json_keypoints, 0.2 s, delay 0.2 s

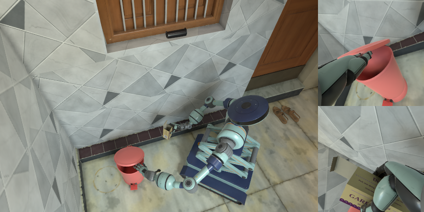R 566 68 468, 23 96 13, 97 -23 -4, 59, tips 15 10 124, 21 84 125, 4 84 125, -13 86 122. L 580 509 395, 8 -2 -100, -95 31 -8, 30, tips 55 -104 74, 27 -143 97, 4 -154 101, -18 -145 98. Camera 150 1110 2301, 27 -55 -79, -89 -45 1
{"right": {"points": [537.6, -47.9, 452.1, 527.3, 76.8, 469.1, 603.8, 58.7, 466.1], "thumb": [15.2, 10.2, 124.3], "index": [21.2, 83.6, 125.3], "middle": [4.2, 84.0, 125.1], "ring": [-12.8, 85.7, 121.7]}, "left": {"points": [570.8, 511.6, 514.6, 556.7, 516.8, 392.9, 603.7, 501.2, 397.0], "thumb": [55.2, -103.8, 74.2], "index": [26.9, -143.0, 97.4], "middle": [4.5, -154.1, 101.1], "ring": [-17.8, -144.8, 97.5]}}

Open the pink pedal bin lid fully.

{"right": {"points": [537.5, -47.9, 452.0, 534.5, 75.1, 468.8, 596.6, 60.4, 466.3], "thumb": [15.2, 23.1, 123.3], "index": [21.0, 79.1, 125.2], "middle": [4.5, 78.2, 124.3], "ring": [-12.7, 85.1, 121.6]}, "left": {"points": [609.9, 478.6, 585.6, 595.4, 483.8, 464.0, 642.8, 468.0, 468.0], "thumb": [55.7, -104.0, 73.6], "index": [26.9, -143.2, 97.1], "middle": [4.6, -154.0, 100.9], "ring": [-17.9, -144.9, 97.4]}}
